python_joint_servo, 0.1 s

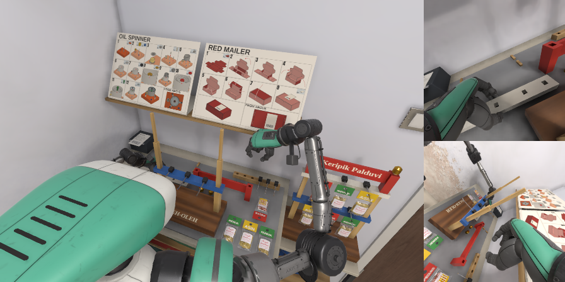R joints 71 63 -15 99 106 -99 -46, 463 -312 345, 32 3 -95, 22 97 11, 15, tips 15 26 124, 15 69 125, 7 43 74, -10 40 66, -21 39 60. L joints 70 42 -65 84 70 -52 28, 625 125 32, -8 -30 -95, -97 26 0, 28, tips 15 -24 124, 23 -67 125, 7 -67 125, -10 -41 57, -22 -41 52. Torso joints 230. Base. Camera -146 -213 841, 80 8 -59, 12 -99 3
right.servo_j([1.238, 1.103, -0.255, 1.722, 1.846, -1.736, -0.800])
right.gripper.move(0.015)
right.move_thumb(0.015, 0.026, 0.124)
right.move_index(0.015, 0.069, 0.125)
right.move_middle(0.007, 0.043, 0.074)
right.move_ring(-0.010, 0.040, 0.066)
right.move_little(-0.021, 0.039, 0.060)
left.servo_j([1.224, 0.734, -1.136, 1.459, 1.218, -0.912, 0.481])
left.gripper.move(0.028)
left.move_thumb(0.015, -0.024, 0.124)
left.move_index(0.023, -0.067, 0.125)
left.move_middle(0.007, -0.067, 0.125)
left.move_ring(-0.010, -0.041, 0.057)
left.move_little(-0.022, -0.041, 0.052)
torso.move(0.230)
base.move(0.000, 0.000, 0.000)

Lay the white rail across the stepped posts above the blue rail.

right.servo_j([1.237, 1.104, -0.254, 1.724, 1.847, -1.736, -0.799])
right.move_thumb(0.015, 0.027, 0.124)
right.move_index(0.015, 0.068, 0.125)
right.move_middle(0.006, 0.043, 0.074)
right.move_little(-0.022, 0.039, 0.059)
left.servo_j([1.270, 0.751, -1.107, 1.492, 1.242, -0.982, 0.492])
left.gripper.move(0.013)
left.move_thumb(0.018, -0.050, 0.116)
left.move_index(0.022, -0.054, 0.122)
left.move_middle(0.006, -0.054, 0.120)
left.move_little(-0.022, -0.041, 0.051)
